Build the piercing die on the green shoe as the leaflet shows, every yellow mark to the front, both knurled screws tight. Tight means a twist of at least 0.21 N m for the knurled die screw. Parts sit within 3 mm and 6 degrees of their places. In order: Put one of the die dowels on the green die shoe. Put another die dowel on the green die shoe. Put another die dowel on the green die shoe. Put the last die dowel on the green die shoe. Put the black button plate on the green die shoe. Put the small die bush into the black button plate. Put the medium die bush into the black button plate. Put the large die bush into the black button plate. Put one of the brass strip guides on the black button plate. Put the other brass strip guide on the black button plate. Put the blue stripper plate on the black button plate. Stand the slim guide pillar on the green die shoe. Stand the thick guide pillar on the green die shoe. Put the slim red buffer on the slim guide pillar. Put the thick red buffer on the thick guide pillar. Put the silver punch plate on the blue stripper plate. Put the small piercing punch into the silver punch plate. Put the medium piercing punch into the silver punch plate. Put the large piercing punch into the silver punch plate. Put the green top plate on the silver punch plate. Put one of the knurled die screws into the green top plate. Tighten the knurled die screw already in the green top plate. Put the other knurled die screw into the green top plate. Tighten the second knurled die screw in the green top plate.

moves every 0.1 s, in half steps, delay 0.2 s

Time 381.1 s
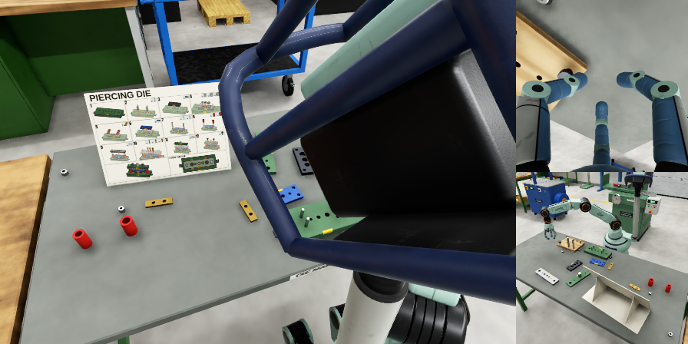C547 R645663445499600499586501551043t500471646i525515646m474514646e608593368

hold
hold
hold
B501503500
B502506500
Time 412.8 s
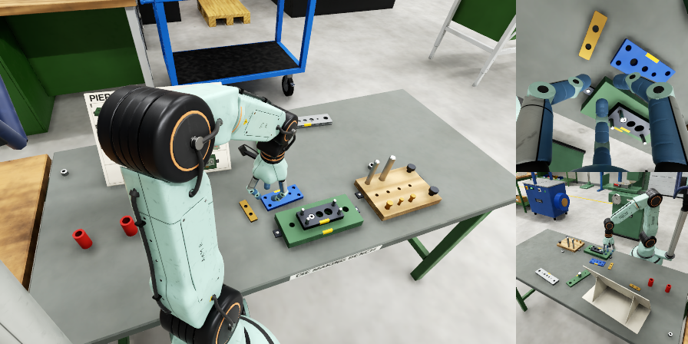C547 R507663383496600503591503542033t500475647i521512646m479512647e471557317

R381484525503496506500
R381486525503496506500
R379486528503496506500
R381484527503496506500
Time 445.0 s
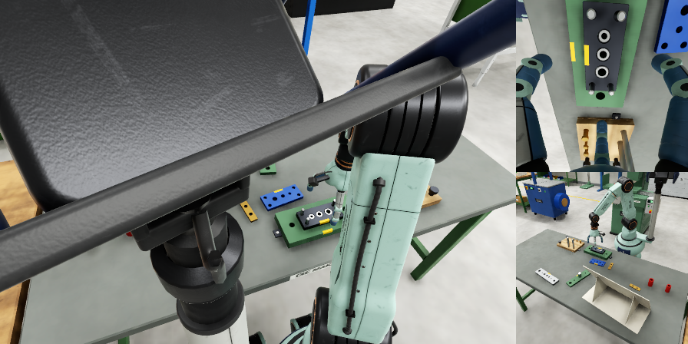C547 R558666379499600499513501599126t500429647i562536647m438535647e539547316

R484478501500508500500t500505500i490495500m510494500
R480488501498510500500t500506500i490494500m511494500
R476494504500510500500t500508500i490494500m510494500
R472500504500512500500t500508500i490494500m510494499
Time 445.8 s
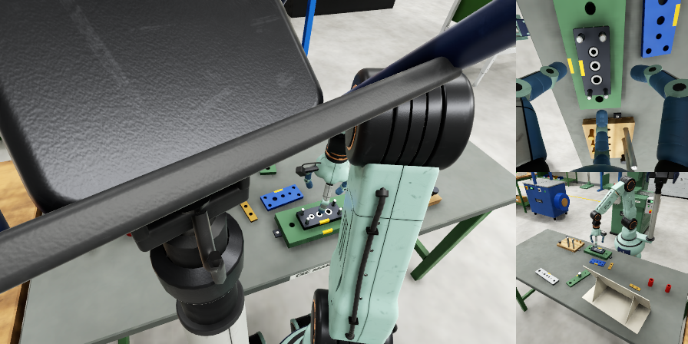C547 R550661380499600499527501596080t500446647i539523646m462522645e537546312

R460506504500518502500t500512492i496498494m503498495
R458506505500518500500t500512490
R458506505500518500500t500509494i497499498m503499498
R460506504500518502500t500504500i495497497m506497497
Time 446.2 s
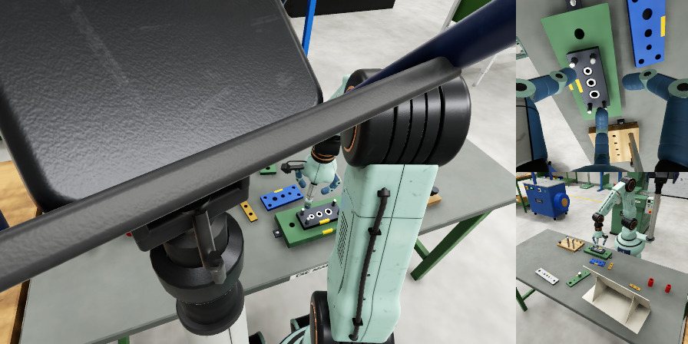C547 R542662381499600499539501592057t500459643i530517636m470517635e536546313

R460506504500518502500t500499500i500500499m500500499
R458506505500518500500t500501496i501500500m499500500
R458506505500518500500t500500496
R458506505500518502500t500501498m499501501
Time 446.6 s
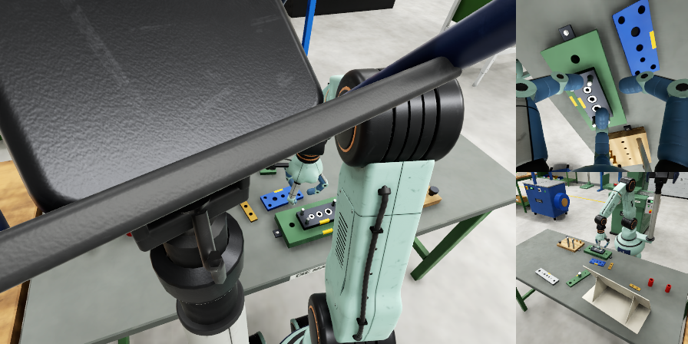C547 R533664382499600500551501586046t500467638i526515632m475515632e535547314

R458506505500518502500t500500499
R460506504500518502500t500501499
R460506504500518500500
R460506504500518500500
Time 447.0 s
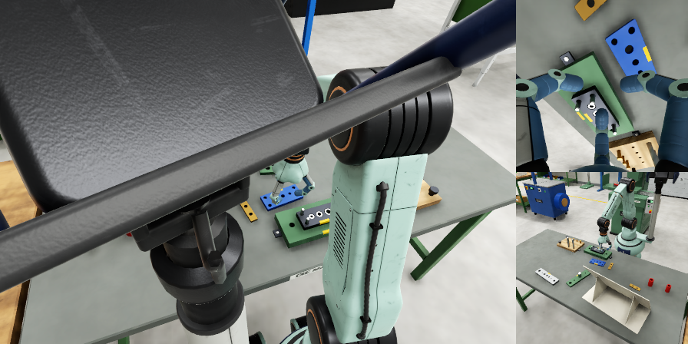C547 R524665383499600500563501578048t500467634i528516633m473516633e534548317

R458506505500518502500
R458506505500518502500
R460506504500518500500
R462508504500518500500
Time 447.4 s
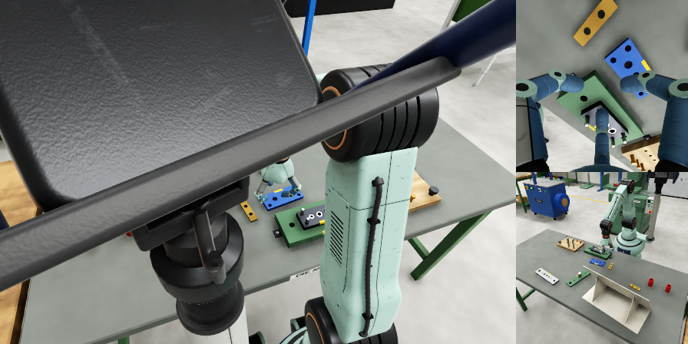C547 R515666384499600500573500568048t500468633i528516633m473516633e532549319

R464510504500516502500
R466514503500514502500
R468520503500514500500
R472528504500512500500
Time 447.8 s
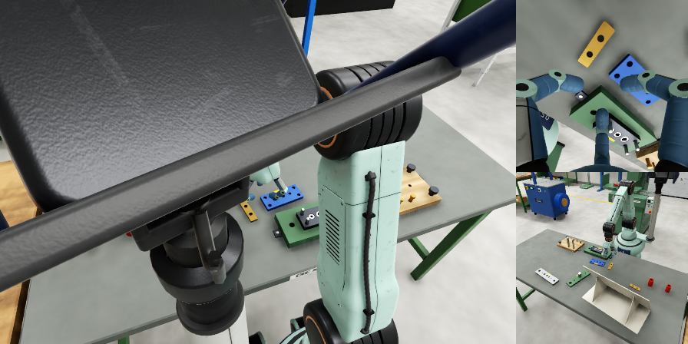C547 R506668385500600500582500558048t500468633i528516633m473516633e529550322

R478534504500510500500
R486536502500506502500
R492536499500504502500
R496532499
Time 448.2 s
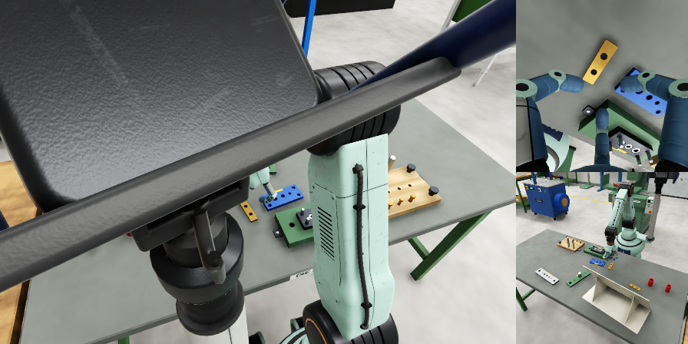C547 R500674386500600500587500550048t500468633i528516633m473516633e526553327

R498528500
R500518502502500500500
R500512500
R500506500
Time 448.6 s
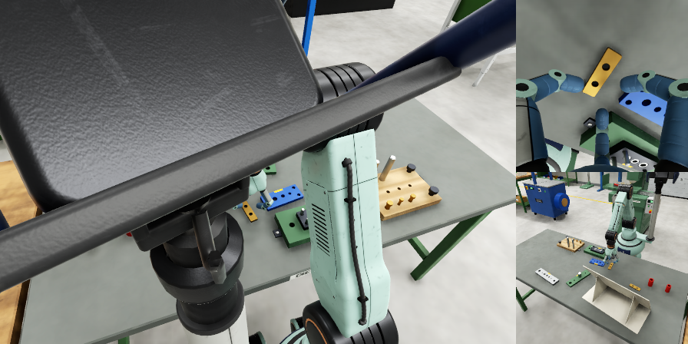C547 R499681386499600500588501548048t500468633i528516633m473516633e524555331

R500502500
hold
hold
R503520504
R505540505498500498500t500503499i497499499m502498499
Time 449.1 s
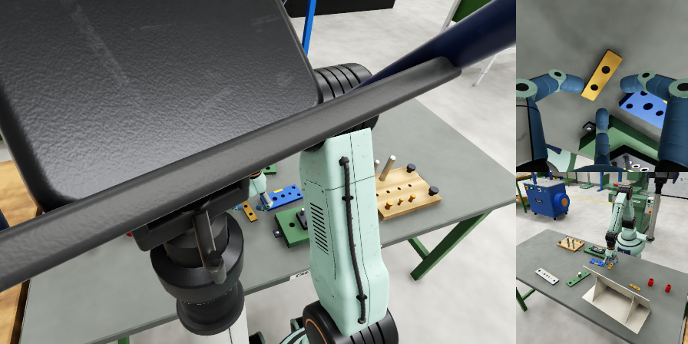C547 R499683386500600501588500548048t500468633i528516633m473516633e523556332

R505544503t500502500m503498499
R502538502500500500500t500503499
R500522500i497498498m504498498
Ri500499500m501500500
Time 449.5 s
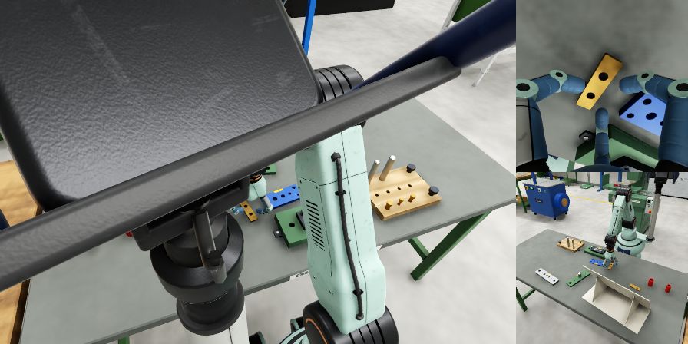C547 R500689387500600499588500548044t500470633i526515633m474515633e522559337

hold
Rt500506500i497498501m503498501
hold
Rt500501500i496498500m504498500
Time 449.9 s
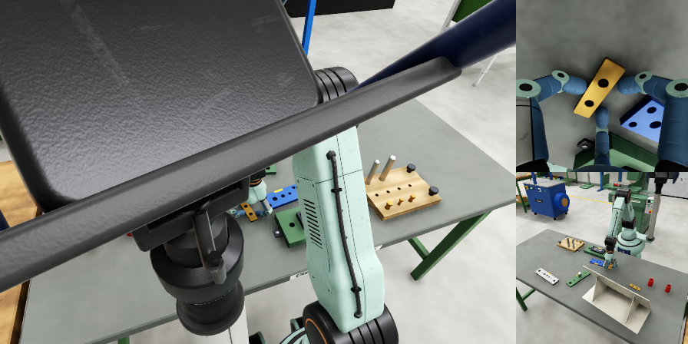C547 R500692387500600500588500548041t500471632i525514632m476514632e521560339

Rt500497500i496498500m501499500
Ri496497500m499500500
Ri496497500
Ri496497500
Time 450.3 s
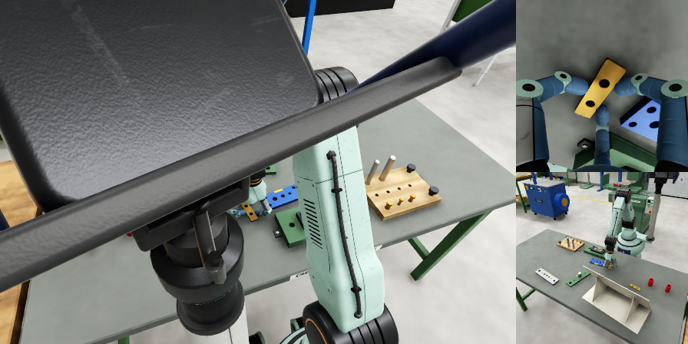C547 R500692387500600500588500548034t500473632i521512633m479512633e521560338

Rt500503500i498499499m502499499
Rt500506498i495497496m507496497
Rt500509496i492495493m511494494
Rt500508496i491494494
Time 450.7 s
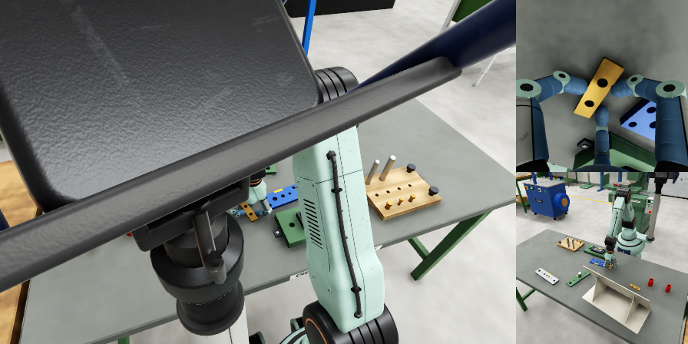C547 R500692387500600500588500548033t500472633i517510633m478513632e521560338

Rt500509496i492493495m507494496
Rt500510496i495493497m503494498
Rm502494499
Ri497492497
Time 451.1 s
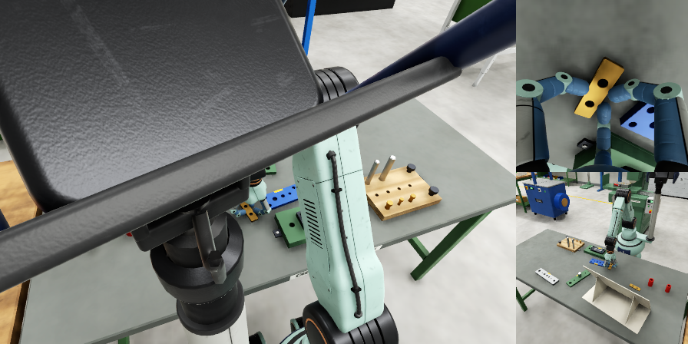C547 R500692387500600500588500548023t500475632i511510630m487511629e521560339

R500500500
R500488500
R504472497t500510495i498491497m501493498
R515454493500502500500
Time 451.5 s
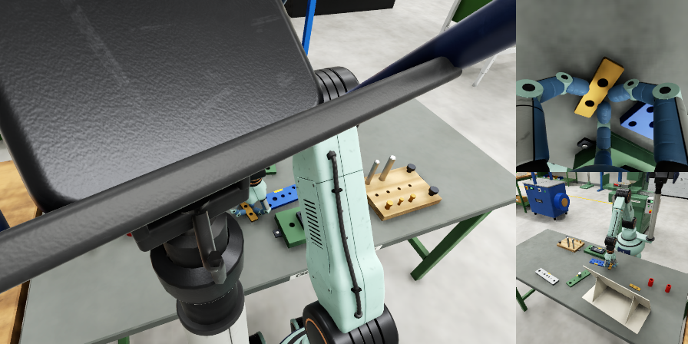C547 R500691387500600500588500548022t500475633i511510631m487511630e521560338

R531442491500504500500
R554444483500506500500
R575454476500508500500
R591456471500510500500t500510494i500490496
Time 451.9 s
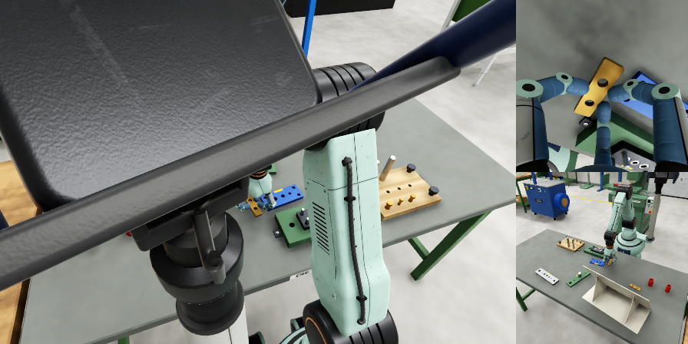C547 R503683386500600500588500547022t500475633i511510631m487510631e525555332

R600456468500512498500
R600456466500512498500
R596460468498510498500m499494499
R581478475498508498500
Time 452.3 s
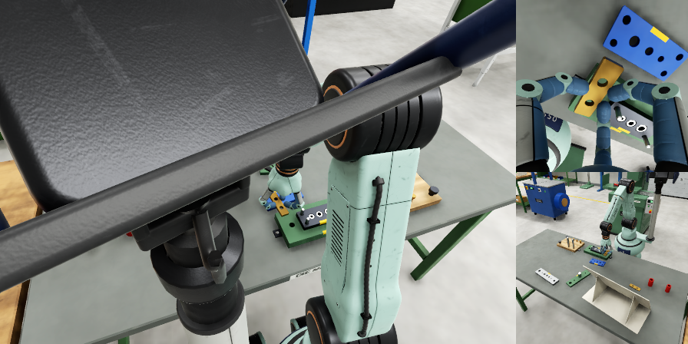C547 R522673380499600501591500540022t500474633i511510631m487510630e533548319

R562498480500506498500
R539520488500504498500
R517534495
R504526499
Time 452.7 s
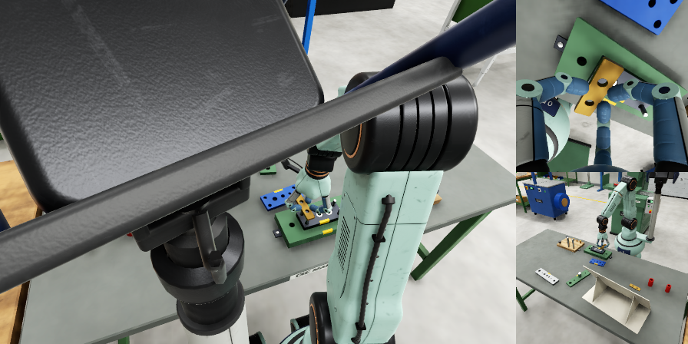C547 R540668373499600501594501534022t500474633i511510631m487510631e536546310

Rt500511493i500490497m498493498
hold
hold
R500500502499502496500
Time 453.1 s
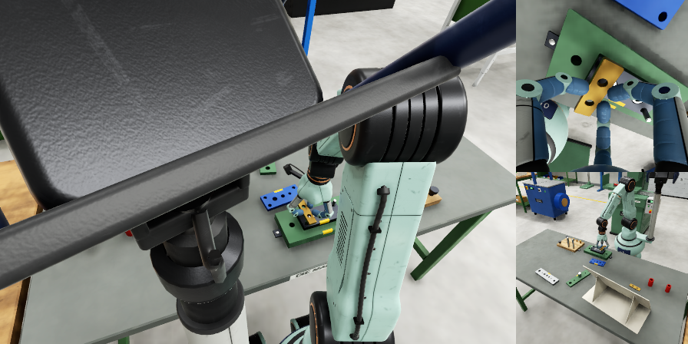C547 R541673373500600500594500534022t500474632i511510631m487510631e536547314

R500502502501504494500
R500504500501506492500
R500504500501504492500
R500510500499502496500i501491497m498493499
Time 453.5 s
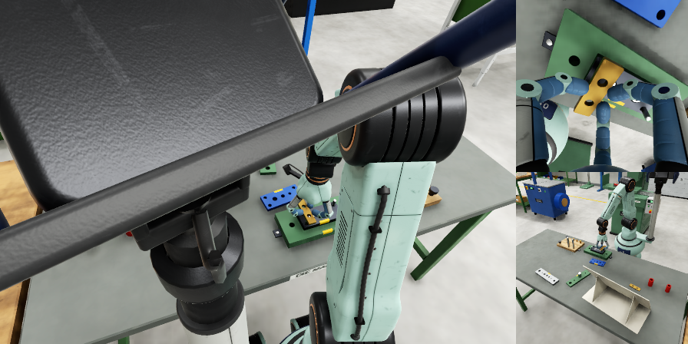C547 R542673373503600500595497532022t500474632i511510631m486510630e536547314

R500516500
R500520500
R500522500
R500522500
